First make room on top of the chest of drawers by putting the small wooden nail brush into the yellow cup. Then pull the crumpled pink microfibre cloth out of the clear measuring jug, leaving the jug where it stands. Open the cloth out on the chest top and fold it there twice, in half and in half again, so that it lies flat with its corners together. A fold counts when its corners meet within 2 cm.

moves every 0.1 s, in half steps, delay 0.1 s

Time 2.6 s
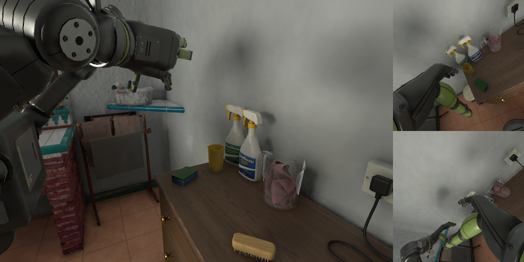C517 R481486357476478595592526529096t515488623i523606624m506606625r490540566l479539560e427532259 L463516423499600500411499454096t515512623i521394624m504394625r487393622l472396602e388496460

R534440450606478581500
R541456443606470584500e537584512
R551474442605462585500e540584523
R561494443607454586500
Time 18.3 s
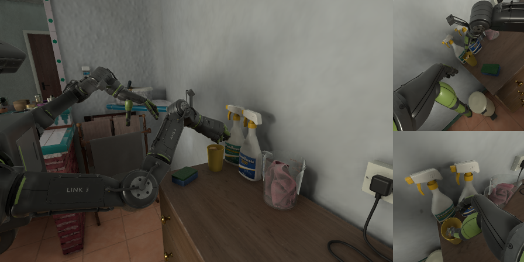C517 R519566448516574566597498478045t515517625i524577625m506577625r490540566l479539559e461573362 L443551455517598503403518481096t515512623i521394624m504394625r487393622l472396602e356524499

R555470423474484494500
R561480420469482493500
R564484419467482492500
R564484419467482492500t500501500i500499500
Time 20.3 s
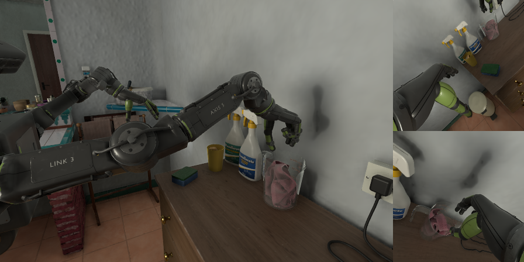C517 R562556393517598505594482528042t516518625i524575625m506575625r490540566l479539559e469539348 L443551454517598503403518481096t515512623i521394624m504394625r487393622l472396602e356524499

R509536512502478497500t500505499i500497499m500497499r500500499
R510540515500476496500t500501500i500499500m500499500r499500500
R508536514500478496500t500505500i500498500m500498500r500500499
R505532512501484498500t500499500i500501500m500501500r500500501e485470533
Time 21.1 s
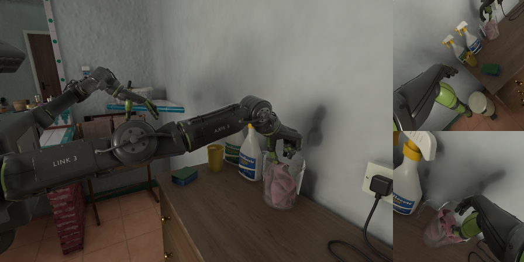C517 R566570398518598510585479549034t515523624i523573625m506572625r490540566l479539559e468540353 L443551454517598503403518481096t515512623i521394624m504394625r487393622l472396602e356524500

R498518499i500499500e500520496
R497518498t500499500i500501500e504530489
R498520496t500504500i500498500m500498500r500500499e502524492
R498520496t500499500i500501500m500501500r499500500e502514497
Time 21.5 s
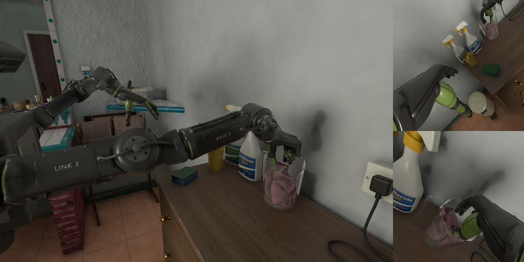C517 R566575398518598510585479549035t515522624i524573625m506572625r490540566l479539559e468543352 L443551454517598503403518481096t515512623i521394624m504394625r487393622l472396602e356524500

R497510501t500504500i500498500m500498500r500500499
R497502498t500499500m500500501r500500501
Rm500499500
hold
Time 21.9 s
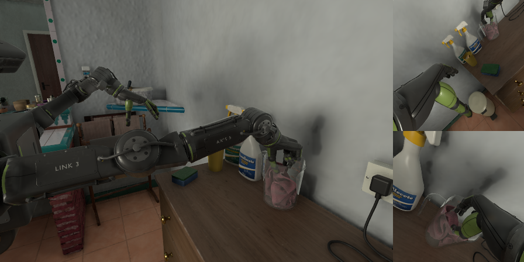C517 R566577398518598510585479549032t515524624i524571625m506571626r490540566l479539559e468544352 L443551454517598503403518481096t515512623i521394624m504394625r487393622l472396602e356524500

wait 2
R497500501501500498500t500498500i500502500m500503500
R501500503502500497500t500496500i500504500m500505500
R501502503503500495500m500504500
R501504503503500495500t500497500i500503500
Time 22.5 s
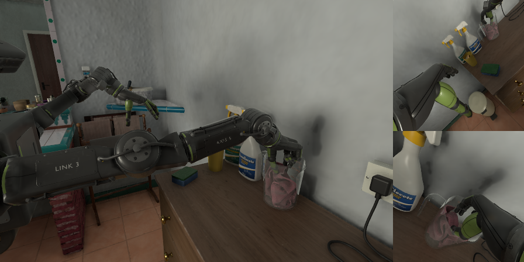C517 R567577399519598510584478549036t515521624i524572625m506573625r490540567l479539559e468544352 L443551454517598503403518481096t515512623i521394624m504394625r487393622l472396602e356524500

R500510500502500497500m500501500
R499512502502500497500
R498508499502500497500t501499500
R497502498
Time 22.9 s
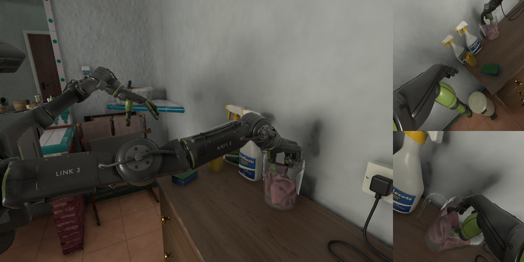C517 R568579400522597512584475549041t515519624i524575625m506575625r490540567l479539559e469550349 L443551454517598503403518481096t515512623i521394624m504394625r487393622l472396602e356524500

Rt501499500
hold
hold
hold
R496498500t500499501
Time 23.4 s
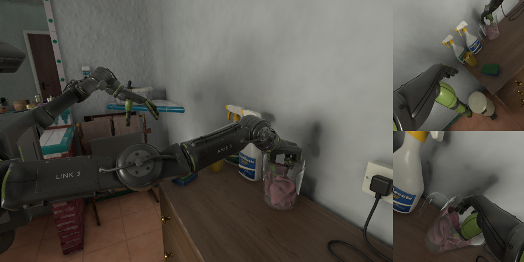C517 R568580400523597513584474548042t515518624i524575625m506575625r490540567l479539559e470551349 L443551454517598503403518481096t515512623i521394624m504394625r487393622l472396602e356524500

Rt499499501
hold
R496496500
Rt500501499
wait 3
R497498498
R495500497t500506500i500497500m500497500r500500499
Rt501516497i499493499m500492498r500500497l500501498
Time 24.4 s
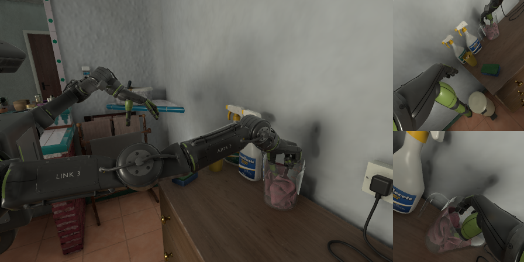C517 R568579400523597513584474549040t515520624i524575625m506575625r490540566l479539559e470551349 L443551454517598503403518481096t515512623i521394624m504394625r487393622l472396602e356524500

R495502497t502518497i499491499m500491498l501500497
R497502498t502525492i499486497m500487496r500500497l501500497
Rt502522492i499487497m499488496r500500497l501501498
R497498498t502517493i499489497m499489497r500500497l500500498
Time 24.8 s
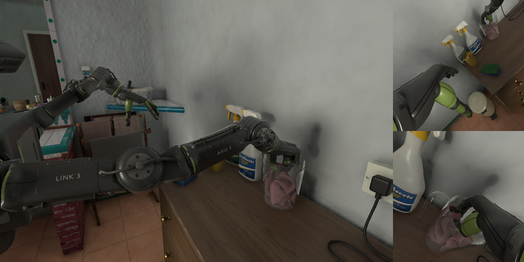C517 R568580400523597513584474548002t516544618i523562623m506560621r490540563l479539556e470552349 L443551454517598503403518481096t515512623i521394624m504394625r487393622l472396602e356524500

Rt501511497i499490498m500493499r500500497l500500498
R495500497t502511496i499489497m500494499r500500497l500500498
Rt502513495i499488497m500493498l500501498
Rt502515494i498486496m500491497r500501497l500501498
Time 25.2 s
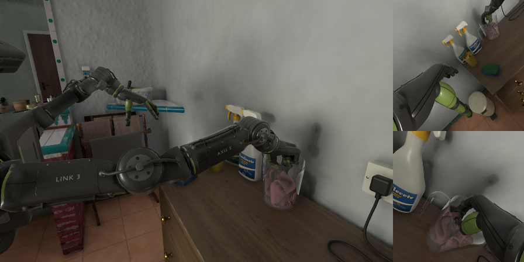C517 R567581400523597513583474549000t517545619i523562624m506557622r490540560l479540554e470552348 L443551454517598503403518481096t515512623i521394624m504394625r487393622l472396602e356524500

Ri498486496l500501498
Rt501516493i498485495m500491497
Rt502517492i498484495m499490496r500501499l500501499
Rt501518492
Rt501519491m499490495r499501499
Rt502520491i498484494m499490495r499501499
Rm500489495
Rt502520490r500501499
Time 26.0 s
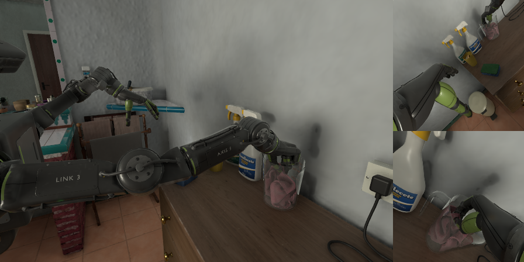C517 R567581400523597513584474548000t517545621i524560626m505555623r490542556l478541551e470553348 L443551454517598503403518481096t515512623i521394624m504394625r487393622l472396602e356524500

Ri496483494
R497488498t501521490m498489495
R497472498
R495454497500502500500t501522489i496483493m499489494
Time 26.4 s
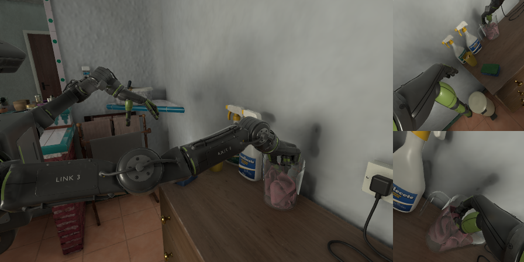C517 R567580400523597513584474548000t517545621i524559626m507554624r490543556l478542551e470552348 L443551454517598503403518481096t515512623i521394624m504394625r487393622l472396602e356524500

R493446496i497482493m500489494
R493444496500504500500
R495444497
R492448498
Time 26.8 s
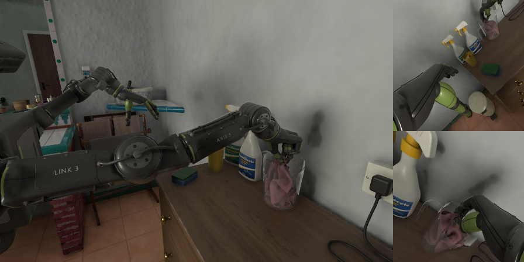C517 R567569399523597512585474547000t517545622i525558626m505553624r490543556l478542551e468542351 L443551454517598504403518481096t515512623i521394624m504394625r487393622l472396602e356524500

R490460497498502499500
R493482496
hold
hold
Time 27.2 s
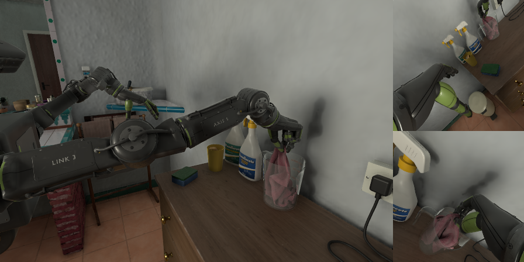C517 R566562399523597511585474546000t517545622i525558626m505553624r490543556l478542551e468538352 L443551454517598503403518481096t515512623i521394624m504394625r487393622l472396602e356524500

hold
R495478497503500495500
R491456495506500490500
R488440493509500484500
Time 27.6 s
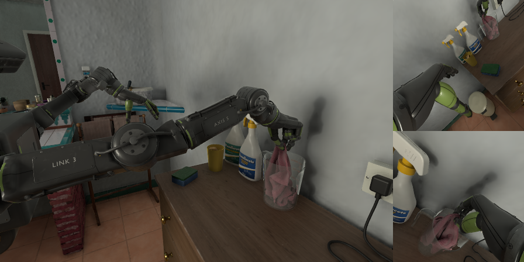C517 R566559399526596512584472545000t517545622i525558626m505553624r490543556l478542551e468540350 L443551455517598503403518481096t515512623i521394624m504394625r487393622l472396602e356524500

R486430492510498483500
R485424494510498483500
R487422495510500483500e503496476
R487422495510500483500e503488476
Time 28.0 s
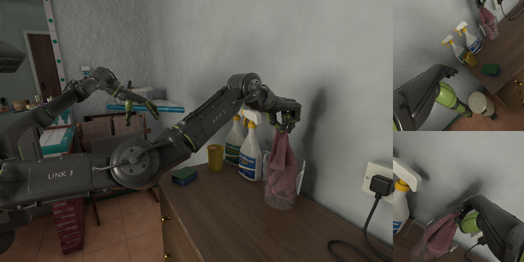C517 R565542398539590520579456543000t516545622i525558626m505553624r490543556l478542551e471545341 L443551454517598503403518481096t515512623i521394624m504394625r487393622l472396602e356524500

R487422495508500482500
R483422493507500483500
R482424492508500486500t502522489
R478412490508500486500
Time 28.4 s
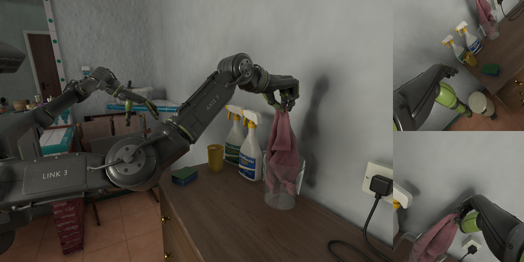C517 R562526397549583525573445540000t516545622i525558626m505553624r490543556l478542551e471542337 L443551454517598503403518481096t515512623i521394624m504394625r487393622l472396602e356524500

R474402489508500486500
R470400487507500488500
R467400485506498490500
R464400486505498491500
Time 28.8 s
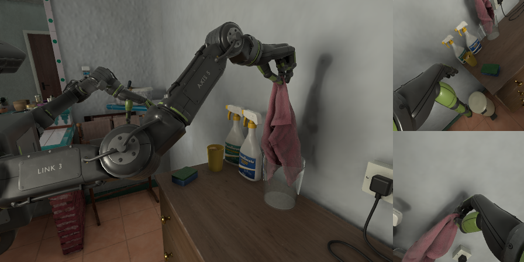C517 R557505395556577530568436537000t516545622i525558626m505553624r490543556l478542551e470534336 L443551454517598503403518481096t515512623i521394624m504394625r487393622l472396602e356524499

R460402486502500492500
R447408487501500494500
R433420488500498500500
R417440491497498505500
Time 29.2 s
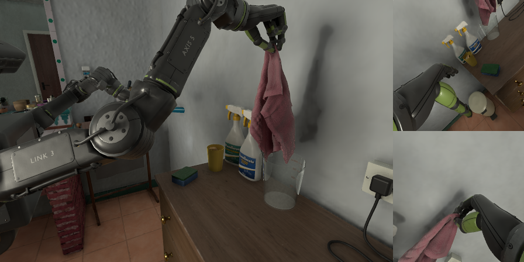C517 R548488393559575531565434536000t516545622i525558626m505553624r490543556l478542551e468527336 L443551454517598503403518481096t515512623i521394624m504394625r487393622l472396602e356524499

R406464494494498510500
R398488496491498516500e496484486
R396504499491496520500e497488489
R400518501488496521500e499494495
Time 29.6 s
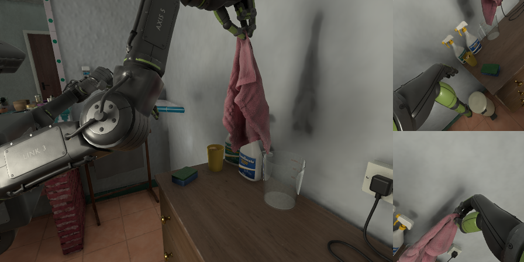C517 R528482391552581528570441540000t516545622i525558626m505553624r490543556l478542551e467522334 L443551454517598503403518481096t515512623i521394624m504394625r487393622l472396602e356524500

R401528502488496521500e500498496
R403534503488496521500
R404542501488494521500
R406548502489494519500e502504485
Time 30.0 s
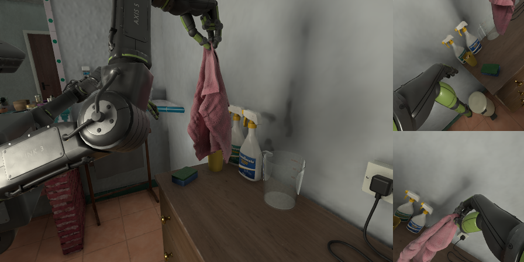C517 R507488392539589522576455546000t516545622i525558626m505553624r490543556l478542551e467522332 L443551454517598503403518481096t515512623i521394624m504394625r487393622l472396602e356524500

R410552503490494517500e500498465
R413556502491494516500e497492454
R416560501491494516500e495492453
R416564501491496516500e492490454
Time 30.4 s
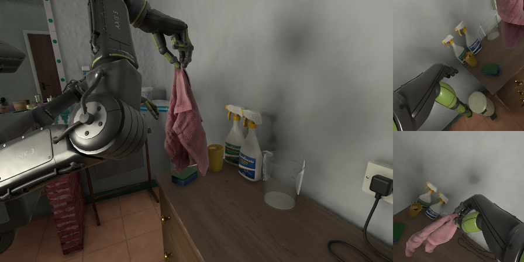C517 R485502392528595516579468553000t516545622i525558626m504553624r490543556l478542551e467521323 L443551454517598503403518481096t515512623i521394624m504394625r487393622l472396602e356524500

R417564502492496514500e489486456
R420562502492494514500e485480459
R425558502492494514500e483476462
R437546500494496510500m501489494e484478472
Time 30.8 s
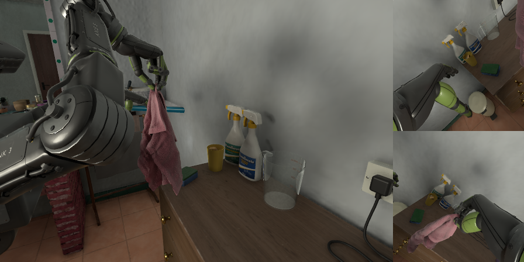C517 R470514392520597512579477557000t516545622i525558626m504553624r490543556l478542551e465519316 L443551454517598503403518481096t515512623i521394624m504394625r487393622l472396602e356524500

R456532500498498508500e488484481
R477516500499498506500t502523489e493490491
hold
Ri495483493m498488494
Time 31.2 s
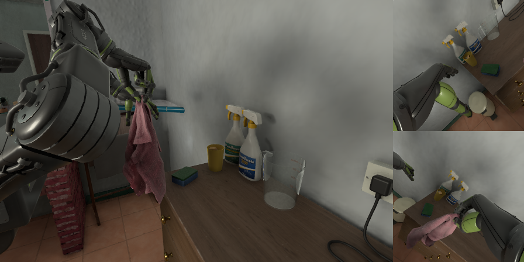C517 R462520392515598510579482558000t518545622i525558626m508553624r490543556l478542551e462515312 L443551454517598503403518481096t515512623i521394624m504394625r487393622l472396602e356524500

Rt501523488
Rt501524488
Ri496482493
Li501500500r500507501l500501500
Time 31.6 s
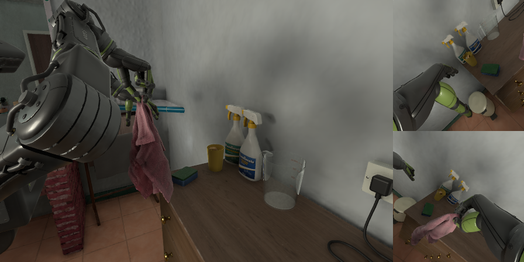C517 R462520392514598510579483558000t518545622i525558626m509553624r490543556l478542551e462515312 L443551454517598503403518481096t515512623i521394624m504394625r487393622l472396602e356524500

Rm496487493 Li502500500m501500500r500533498l502518507
Lm502500500r502561474l505549500
Rt501525487 Li502500500r502555453l507562474
Lr504530452l505543455
